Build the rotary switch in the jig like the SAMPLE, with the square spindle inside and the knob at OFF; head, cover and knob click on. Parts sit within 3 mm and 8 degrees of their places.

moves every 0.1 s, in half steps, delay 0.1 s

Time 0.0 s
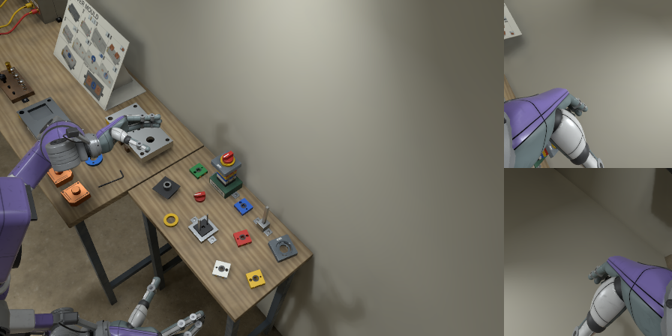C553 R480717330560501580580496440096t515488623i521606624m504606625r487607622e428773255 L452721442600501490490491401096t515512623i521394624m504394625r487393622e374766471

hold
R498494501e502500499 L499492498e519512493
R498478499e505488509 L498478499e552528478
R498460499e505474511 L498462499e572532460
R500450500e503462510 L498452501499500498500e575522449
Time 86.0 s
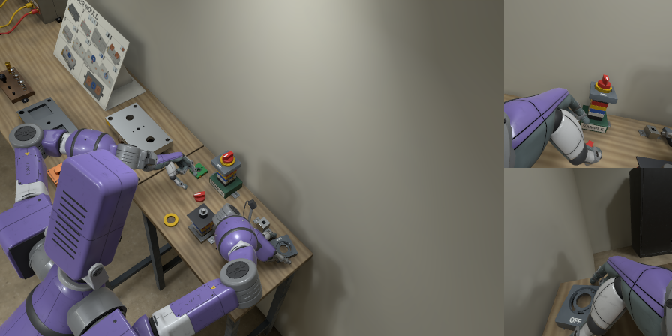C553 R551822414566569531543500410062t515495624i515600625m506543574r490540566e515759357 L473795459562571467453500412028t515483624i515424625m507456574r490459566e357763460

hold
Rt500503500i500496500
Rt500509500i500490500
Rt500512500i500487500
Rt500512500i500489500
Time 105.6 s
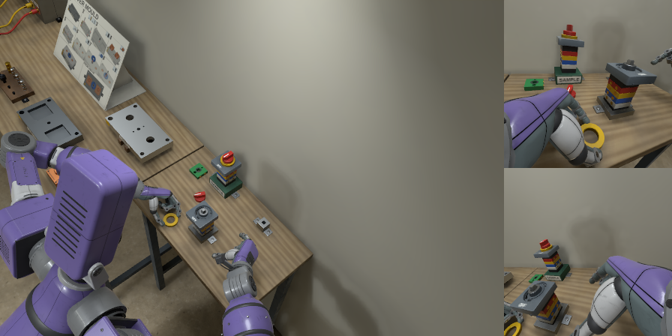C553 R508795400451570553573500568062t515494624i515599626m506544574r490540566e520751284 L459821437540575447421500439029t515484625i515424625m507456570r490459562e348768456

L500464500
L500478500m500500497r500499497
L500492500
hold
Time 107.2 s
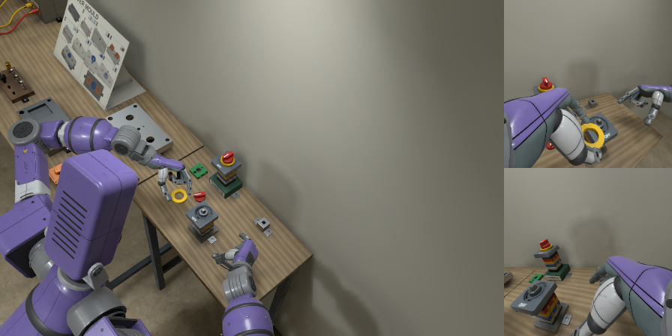C553 R508795400451570553573500568062t515494624i515599626m506544574r490540566e520751284 L470780434526575439408499460030t515484625i515424626m507455564r490458557e358758461

L568498484498536499500t501492499
L564512485498534501500
L554534486498530501500
L543552489500526500500e560524501
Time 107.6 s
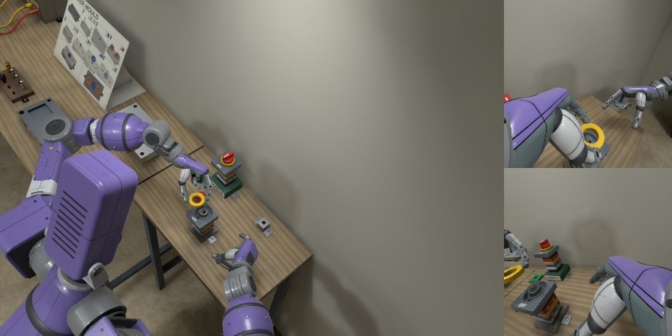C553 R508795400451570553573500568062t515494624i515599626m506544574r490540566e520751284 L484780431508574433401499486029t516484625i515424626m507455564r490458557e380759465

L521554494500516500500e535520499
L506544498
L498526501
hold
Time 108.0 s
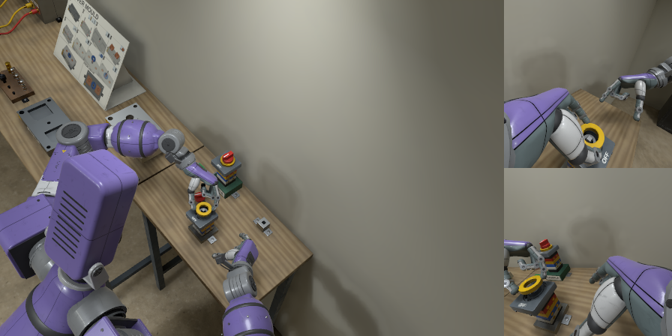C553 R508795400451570552573500568062t515494624i515599626m506544574r490540566e520751284 L487790430501574433400498496029t516484625i515424626m507455564r490458557e389764465

hold
hold
L501504502
L501510502501500498500
L500512500
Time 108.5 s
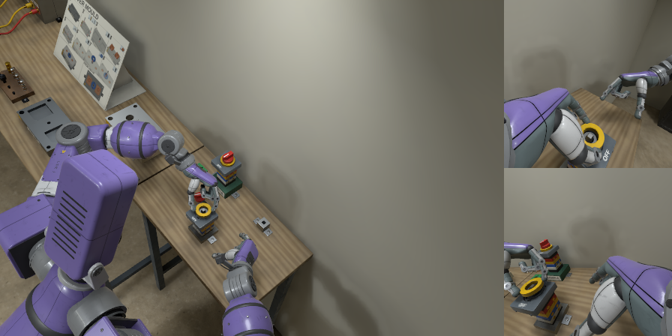C553 R508795400451570553573500568062t515494624i515599626m506544574r490540566e520751284 L487791430502574433400499496029t516484625i515424626m507455564r490458557e388764465

L500512500499500498500t501495499i500506499
Lt500498500i500502500
Lt500501500i500499500
Lt500501500
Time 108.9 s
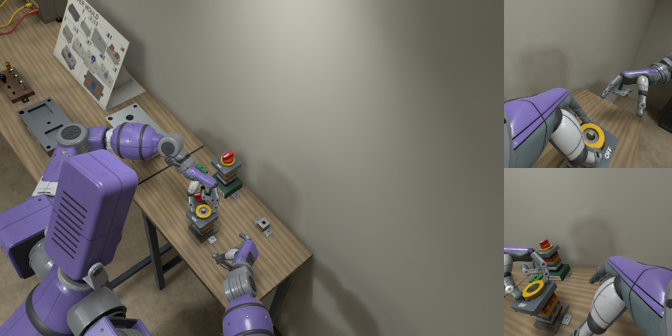C553 R508795400451570553573500568062t515494624i515599626m506544574r490540566e520751284 L487793430503574433400500496031t516485624i515424626m507455564r490458557e388766465

Lt500502500i500498500
Lt500502500i500497500
Lt500505500i500494500m500500502r500501501
Lt499506500i500492500m500501505r500502505
Lm500500506r500501505
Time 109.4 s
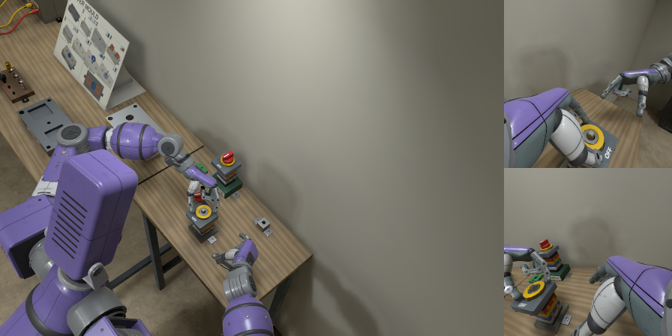C553 R508795400451570553573500568062t515494624i515599626m506544574r490540566e520751284 L487793430503574433400500496035t516488624i515420626m507455565r490458558e388766465

Lm500500506r500501506
Lt500501500m500501505
Lr500500503
Lr500500502
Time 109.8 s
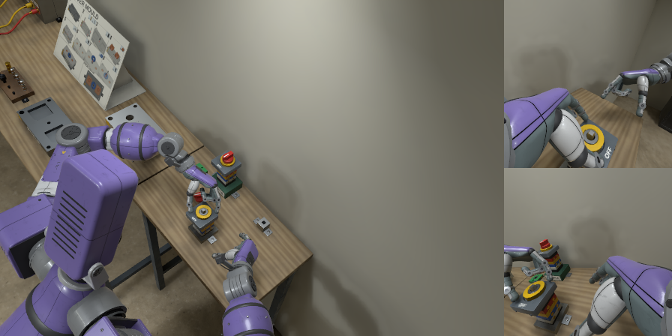C553 R508795400451570553573500568062t515494624i515599626m506544574r490540566e520751284 L487793430503574433400500496043t515493624i515414626m507456572r490460564e388766465

hold
hold
L499474511
L499450521502500499500
L498438525508506500500
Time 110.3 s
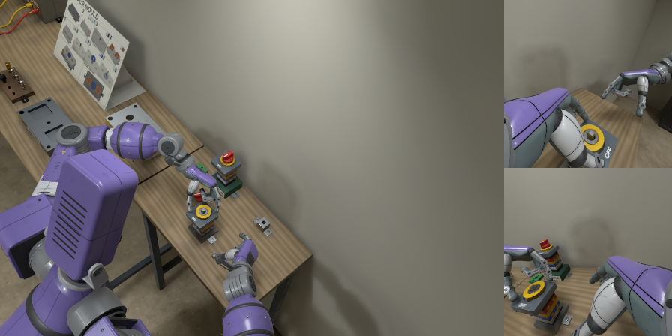C553 R508795400451570553573500568062t515494624i515599626m506544574r490540566e520751284 L487791431503574433400500496042t515493624i515414626m507457574r490460566e388765465

L498442523516514500500
L496456518523522500500
L495472514526526497500t500498500i500502500e528468497
L493482512528526497500t500492500i500507500
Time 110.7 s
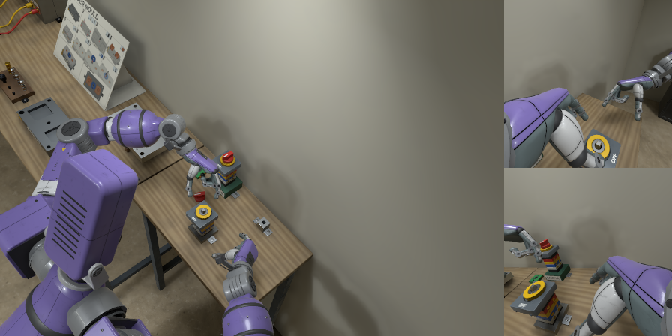C553 R508795400451570553573500568062t515494624i515599626m506544574r490540566e520751284 L486780436497581441400500505042t515493624i515414626m507457574r490460566e391759465

L493486512530526494500t500489500i500511500
L491490513530526494500t500489500i500511500
L491494513527526493500t500491500i500511500
L491498515527526491500t500492500i500506500
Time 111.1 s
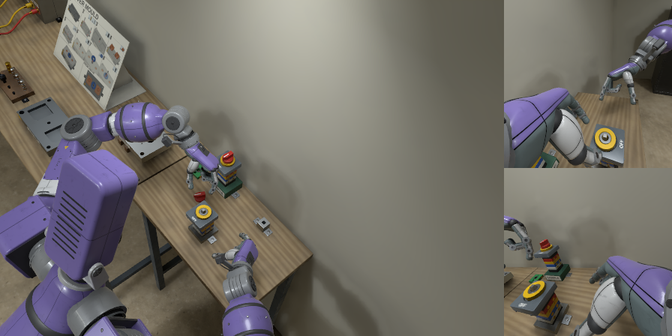C553 R508795400451570553573500568062t515494624i515599626m506544574r490540566e520751284 L485777439490591461403500524028t515483625i515424626m507457574r490460566e395754464

L491500513527524491500t500498500i500504500
L489500513528524488500t500497500i500502500
L487502514527526486500t500497499i500506499r500500499
L487506514526526487500t500498500i500501500r500501500
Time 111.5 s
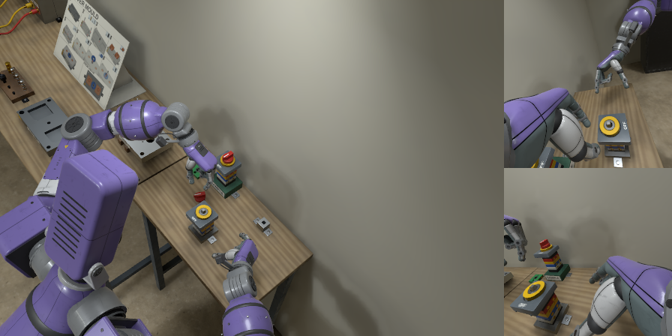C553 R508795400451570553573500568062t515494624i515599626m506544574r490540566e520751284 L482777443492598482409500542018t515477625i515431626m507457574r490460566e395753464

L487508514523526486500r500501500
L487510514523526484500r500500501e478500504
L487512514523524484500r500499500
L487516514522524482500
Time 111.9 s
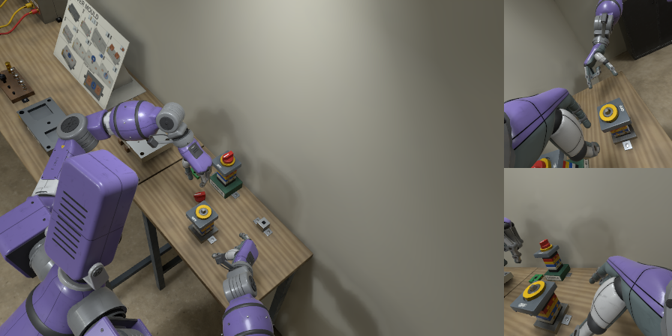C553 R508795400451570553573500568062t515494624i515599626m506544574r490540566e520751284 L480779447501600501419500559016t515475625i515432626m507457574r490460566e392754465

L487518514520524480500
L488520516520526480500
L486522516519526478500
L486526516517526479500
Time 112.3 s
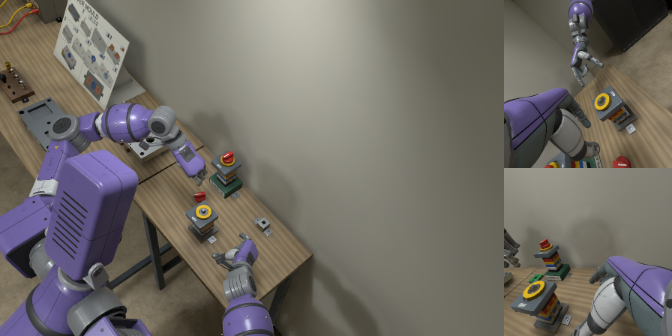C553 R508795400451570553573500568062t515494624i515599626m506544574r490540566e520751284 L478783450517597515432500573016t515475625i515432626m507457574r490459566e386757465

L488528516517524477500
L490532515516526475500
L490536515514526476500
L490544515512526476500
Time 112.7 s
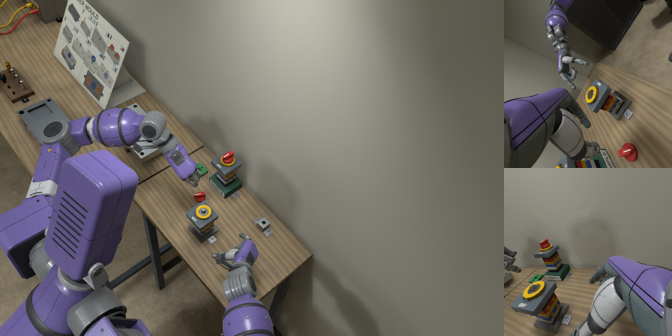C553 R508795400451570553573500568062t515494624i515599626m506544574r490540566e520751284 L476788454537590523447500585016t515475625i515432626m507457574r490459566e377762465

L491550515512524476500e463524493
L495558514510524475500
L499564513508522477500
L505560511506514484500
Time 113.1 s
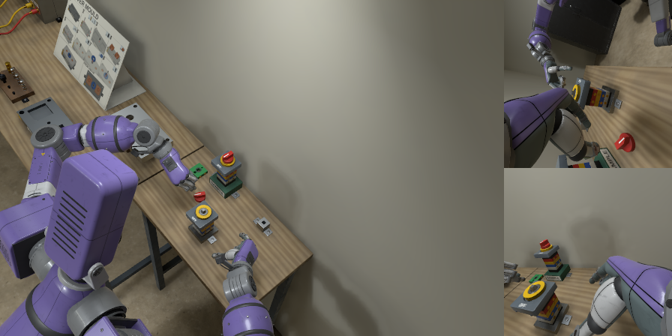C553 R508795400451570553573500568062t515494624i515599626m506544574r490540566e520751284 L475799457557579522464501593016t515475625i515432626m507457574r490459566e369769464

L508548508
L507526502501502498500
hold
L500502500
